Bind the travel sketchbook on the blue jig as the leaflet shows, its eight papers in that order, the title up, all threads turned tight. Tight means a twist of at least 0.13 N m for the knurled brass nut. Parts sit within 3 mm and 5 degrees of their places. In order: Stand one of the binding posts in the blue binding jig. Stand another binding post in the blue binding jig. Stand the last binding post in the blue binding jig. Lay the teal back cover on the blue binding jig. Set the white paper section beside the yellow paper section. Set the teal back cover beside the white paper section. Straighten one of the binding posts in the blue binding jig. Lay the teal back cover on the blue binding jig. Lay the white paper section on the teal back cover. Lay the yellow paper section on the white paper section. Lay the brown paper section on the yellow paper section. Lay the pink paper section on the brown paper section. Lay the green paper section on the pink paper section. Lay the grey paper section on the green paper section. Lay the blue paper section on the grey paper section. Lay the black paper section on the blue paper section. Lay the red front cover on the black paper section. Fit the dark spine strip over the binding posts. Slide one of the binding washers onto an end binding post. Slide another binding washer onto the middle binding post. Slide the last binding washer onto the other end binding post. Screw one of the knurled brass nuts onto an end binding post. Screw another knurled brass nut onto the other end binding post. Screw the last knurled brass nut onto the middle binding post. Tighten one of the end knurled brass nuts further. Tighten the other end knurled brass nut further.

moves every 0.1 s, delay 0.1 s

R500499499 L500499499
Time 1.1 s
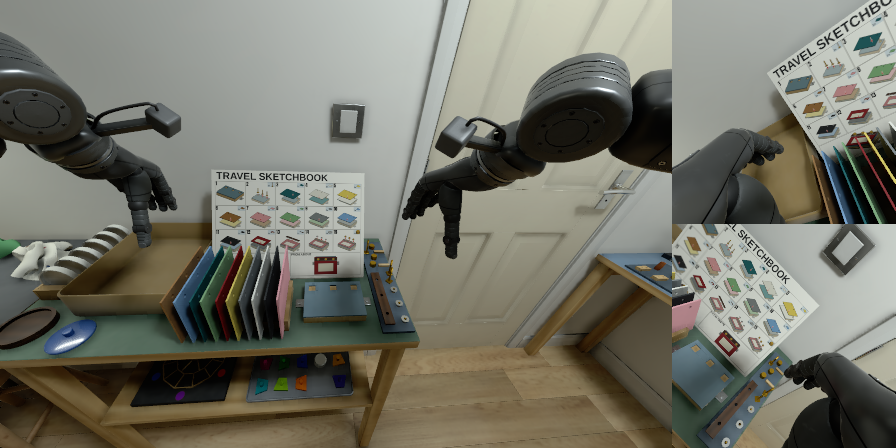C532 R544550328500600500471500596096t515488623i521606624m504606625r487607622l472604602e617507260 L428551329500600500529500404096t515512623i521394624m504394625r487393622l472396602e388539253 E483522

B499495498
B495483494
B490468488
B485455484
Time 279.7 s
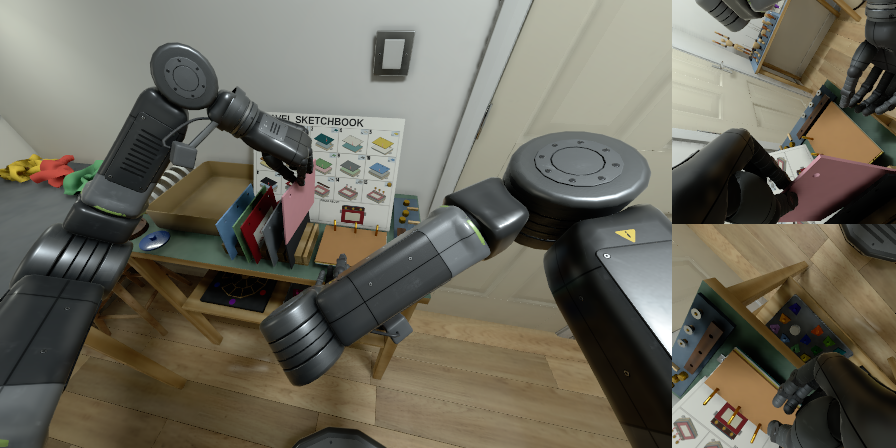C543 R504590316510508599507599491013t515533625i522561626m504562626r488561622l472563609e560532295 L483555344507591542402500518000t515461625i517448626m507456564r490459557l479460552e411560296 E504533

R492492496513484507500 L492457494497503493500r500499499l500499499
R491493496513484507500 L484473491495505487500
R491493496513484507500 L479490489493506484500
R490493497513484507500 L478498489492507482500
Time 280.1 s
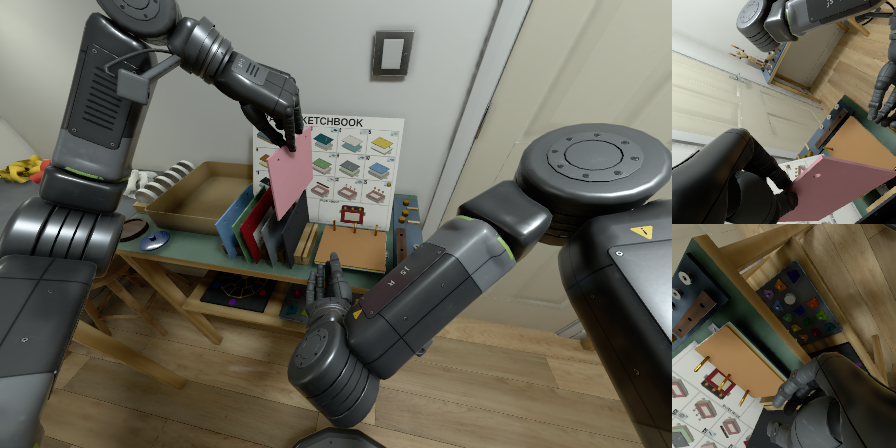C543 R500586314489491599497600509013t515533625i522561626m504560625r488561622l472563609e562531295 L480538343516591538403508521000t515461625i517448626m507455563r490458556l478458551e412552298 E504533

R491493498513484507500 L479502489492507482500
R492493498513484507500e517514502 L479503488492507482500
R492493497513483507500e526526503 L479503488493507482500
R492493497512484507500e532535503 L480503488493507483500e486525487
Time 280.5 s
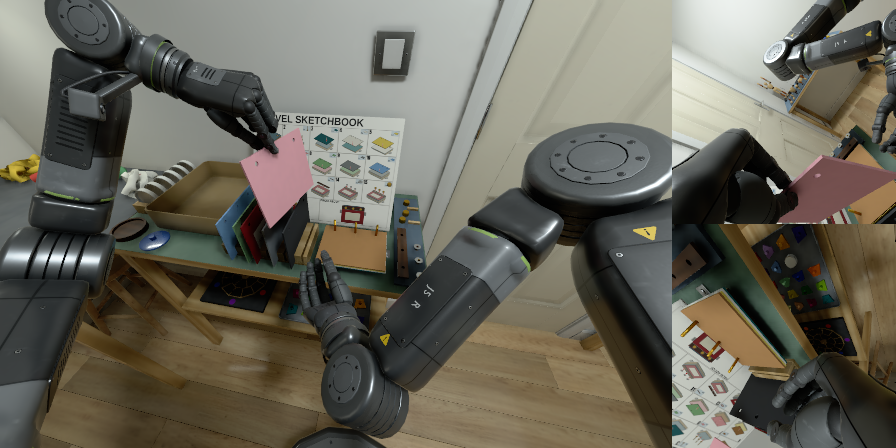C543 R495583313471473592485596523013t515533625i522561626m504560625r488561622l472563609e566532295 L473538338541588526410533528000t515461625i517448626m507455563r490458556l478458551e406561294 E504533

R492492497513484506500e529530500 L481503489492507483500e488523487
R492492498513484507500 L480503488492507483500t504483493i503516494r500499500
R491493498514484507500 L479504488492507482500
R490493499513484507500 L480504488492507482500
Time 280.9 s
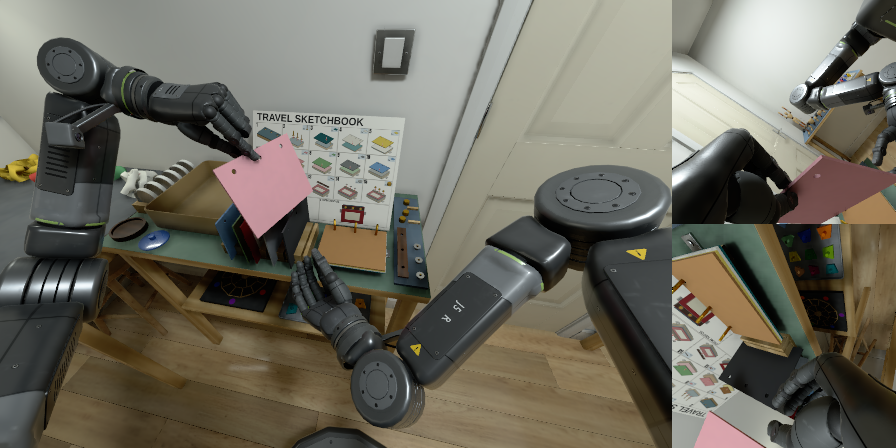C543 R491580311456456578470589534013t515533625i522561626m504560625r488561622l472563609e576542295 L465539333562578513423556531000t515461625i518448626m507455563r490458556l478458551e401570289 E504533

R490493498513484507500 L480504489492507483500
R490492499513483507500e517510496 L481504489492507483500
R488490500513483507500e519515495 L484503490493506485500
R486487503512485506500 L488503491495505488500t505483493i499516493
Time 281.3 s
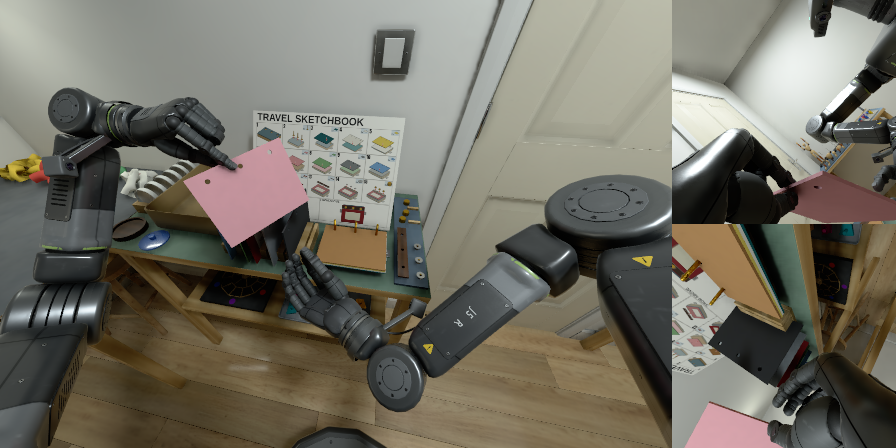C543 R487577311446440559454579540013t515533625i522561626m504560625r488561622l472563609e582545294 L458540329579562500441575530000t515461624i521449626m507455563r490457556l478458551e400580284 E504533

R484482506509489505500 L493501494497504493500
R484480507506494503500
R489485506 Lt506483494i503515494
R496492502501499500500
